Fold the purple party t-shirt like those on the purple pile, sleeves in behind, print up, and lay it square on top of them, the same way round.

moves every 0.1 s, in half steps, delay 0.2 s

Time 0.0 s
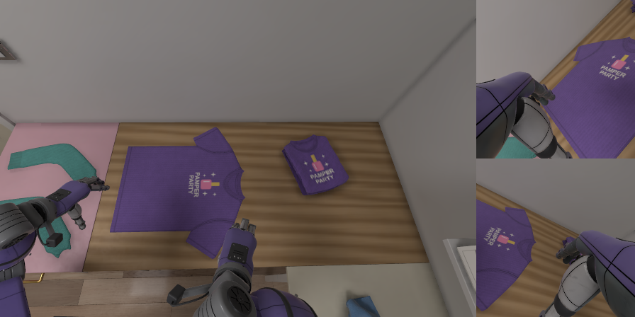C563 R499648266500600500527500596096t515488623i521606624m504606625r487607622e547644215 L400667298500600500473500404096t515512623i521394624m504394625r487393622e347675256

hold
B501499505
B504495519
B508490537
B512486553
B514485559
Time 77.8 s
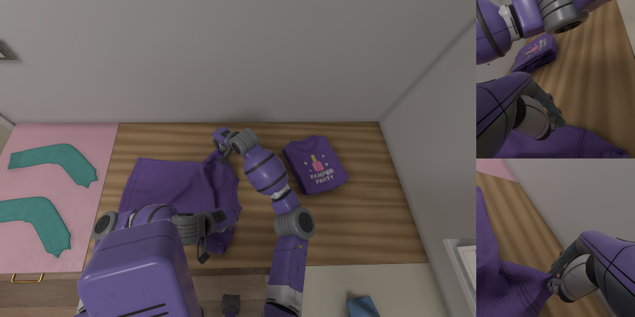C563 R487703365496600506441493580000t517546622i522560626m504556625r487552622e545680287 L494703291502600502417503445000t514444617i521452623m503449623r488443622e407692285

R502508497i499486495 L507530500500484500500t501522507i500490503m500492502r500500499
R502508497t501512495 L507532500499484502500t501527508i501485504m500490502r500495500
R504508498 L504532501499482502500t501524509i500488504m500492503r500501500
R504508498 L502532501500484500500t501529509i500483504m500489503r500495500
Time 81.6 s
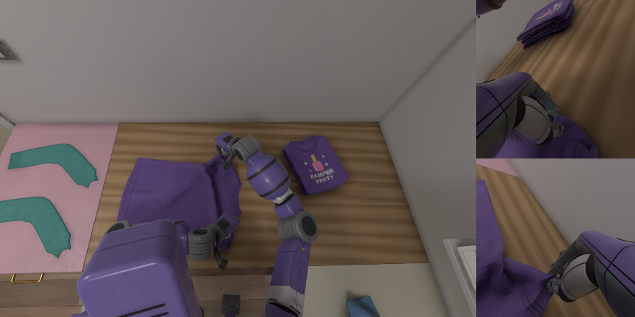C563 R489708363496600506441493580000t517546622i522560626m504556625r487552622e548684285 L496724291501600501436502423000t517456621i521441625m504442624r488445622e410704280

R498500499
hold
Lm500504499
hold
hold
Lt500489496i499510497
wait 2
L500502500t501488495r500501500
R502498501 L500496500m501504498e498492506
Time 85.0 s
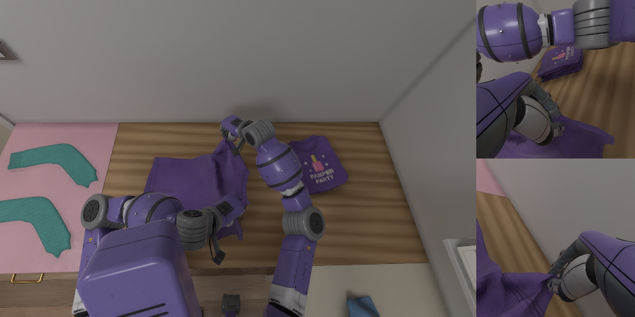C563 R494684367492599511441486580000t517546622i522560626m504556625r487552622e549672287 L499679292503600504429505430000t517456622i521442625m504443624r488446622e413662291

L498500499500502500500
hold
L500500500
hold
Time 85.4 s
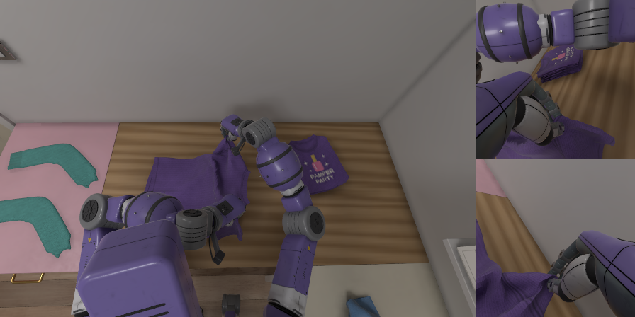C563 R495684367492599511441486580000t517546622i522560626m504556625r487552622e549672287 L499679292503600503428505430000t517456622i521442625m504443624r488446622e412662291

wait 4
R500502503 L504502498
R504504505 L505506496
R505508506 L508512493
R508510506498500499500 L510516493
R510512507 L513518493
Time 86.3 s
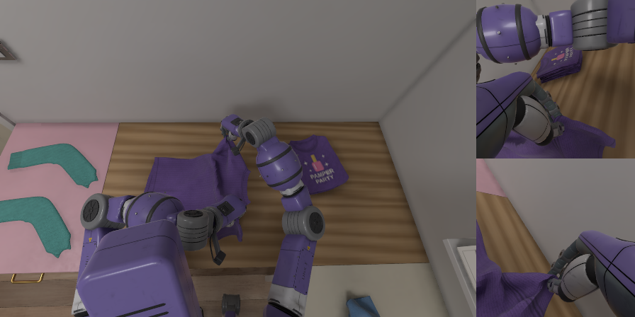C563 R495685367492599511441486580000t517546622i522560626m504556625r487552622e549672287 L500680292503600504429505430000t517456622i521442625m504443624r488446622e413663291

R512514507 L516520492499500502500
R515518507 L518524493
R518522509498500499500 L520528493
R518524509497502498500 L520530493499498502500
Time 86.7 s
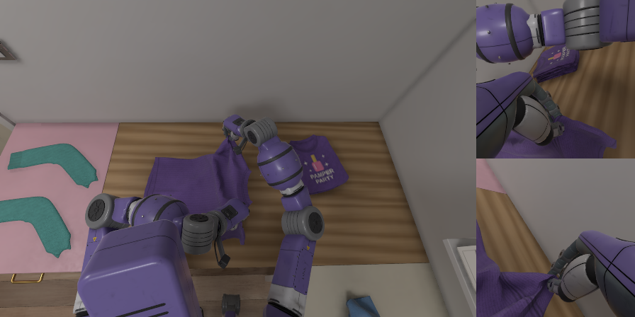C563 R497688369492599510441487580000t517546622i522560626m504556625r487552622e549673287 L503684290503600503428504430000t517456622i521442625m504443624r488446622e416665292

R518526506497502498500 L522534494
R522530504497502498500 L525536497497498500500
R523532503497502498500 L528538496497498500500
R526534502497502498500 L527538498499498502500
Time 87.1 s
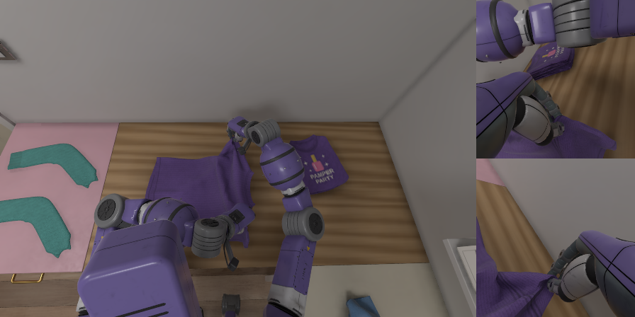C563 R502693370494599508441490580000t517546622i522560626m504556625r487552622e550675286 L507691289502600502429503430000t517456622i521442625m504443624r488446622e421669292

R526536502497502498500 L524538498499498502500
R524534501497502498500 L523536500
R523530500497502498500 L521532499500498500500e520510497
R520526500 L520528500e517508498
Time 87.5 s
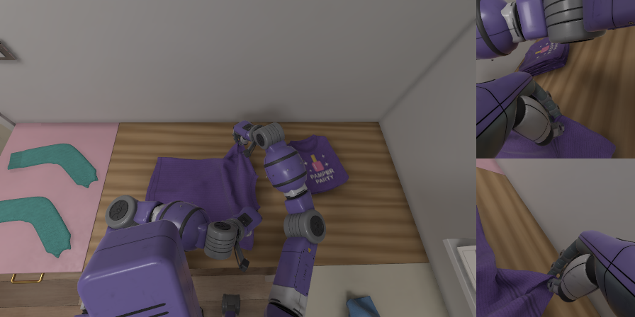C563 R507701371496600506443493581000t517546622i522560626m504556625r487552622e552678285 L513700288500600500430501428000t517456622i521442625m504443624r488446622e426673292

R516520499498502499500 L514522501500498500500e514506498
R508512499 L507512500
hold
L500500500
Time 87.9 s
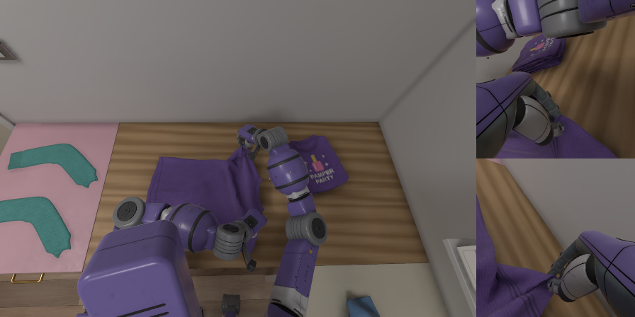C563 R511706370497600504444495582000t517546622i522560626m504556625r487552622e553680284 L517705288500600500431500427000t517456622i521442625m504443624r488446622e429674291

R500500500
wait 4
R503504502 L502504501
R506508505 L505510504
R507514508 L509516505
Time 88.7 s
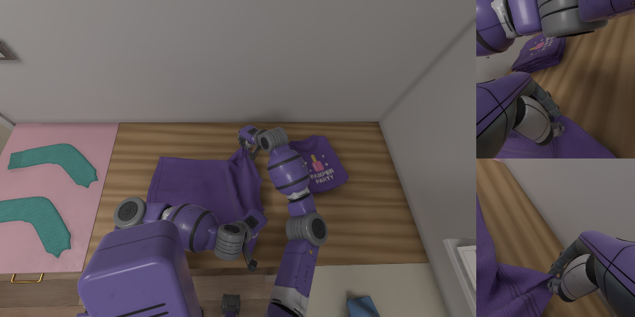C563 R511706370497600504444495582000t517546622i522560626m504556625r487552622e553680284 L517705288500600500431500427000t517456622i521442625m504443624r488446622e429674291

R508518506 L510520503
R509522505 L509526502
R509526502 L509530502
R507530500498500499500 L508532499
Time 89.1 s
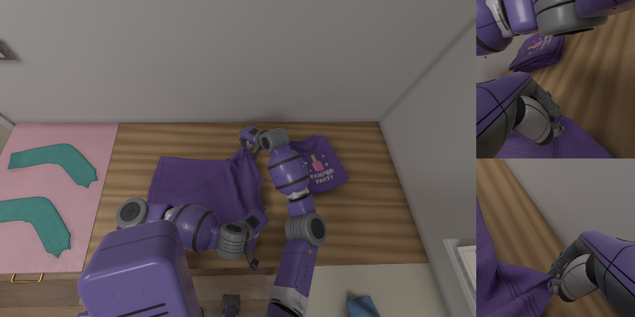C563 R513710372497600504444495582000t517546622i522560626m504556625r487552622e553681284 L519709289500600500431500427000t517456622i521442625m504443624r488446622e430677291

R507532498495500496500 L505532496
R504532495495500496500 L504532495
R503532492497500498500 L504530495
R503528492497500498500 L504526495
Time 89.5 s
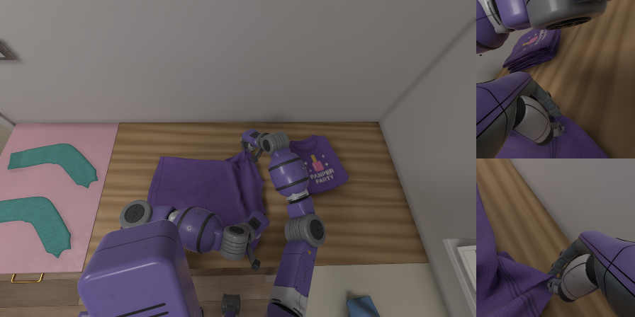C563 R514716371498600502444497582000t517546622i522560626m504556625r487552622e553684283 L520716289500600500431500427000t517456622i521442625m504443624r488446622e430681290

R504520495 L502520494
R500512497 L501512496
hold
hold
